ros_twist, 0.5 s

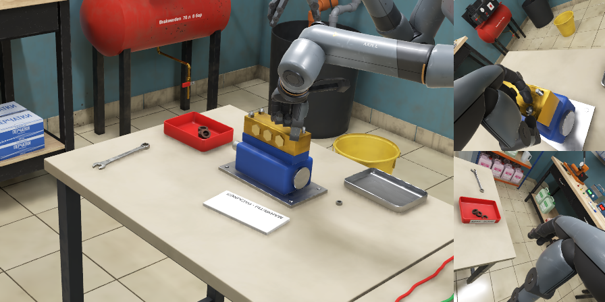R 480 -174 263, 0 0 -100, 100 0 0, 96, tips 17 -13 122, 29 106 123, 6 107 125, -18 107 121. L 503 277 140, -1 -1 -100, -14 99 0, 9, tips 17 -28 108, 25 -64 109, 6 -44 74, -13 -41 66. Base. Camera 634 1745 787, 0 -90 -43, -100 -3 5

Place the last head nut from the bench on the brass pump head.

right_twist: {linear: {x: 0.000, y: 0.000, z: 0.000}, angular: {x: 0.00, y: 0.00, z: 0.00}}
right_gripper: {position: 0.096}
right_thumb: {thumb_x: 0.000, thumb_y: 0.000, thumb_z: 0.000}
right_index: {index_x: 0.000, index_y: 0.000, index_z: 0.000}
right_middle: {middle_x: 0.000, middle_y: 0.000, middle_z: 0.000}
right_ring: {ring_x: 0.000, ring_y: 0.000, ring_z: 0.000}
left_twist: {linear: {x: -0.093, y: 0.040, z: 0.020}, angular: {x: 0.01, y: 0.00, z: 0.72}}
left_gripper: {position: 0.011}
left_thumb: {thumb_x: 0.000, thumb_y: 0.000, thumb_z: 0.000}
left_index: {index_x: 0.001, index_y: -0.002, index_z: 0.000}
left_middle: {middle_x: 0.000, middle_y: 0.000, middle_z: 0.000}
left_ring: {ring_x: 0.000, ring_y: 0.000, ring_z: 0.000}
cmd_vel: {linear: {x: 0.000, y: 0.000}, angular: {z: 0.000}}
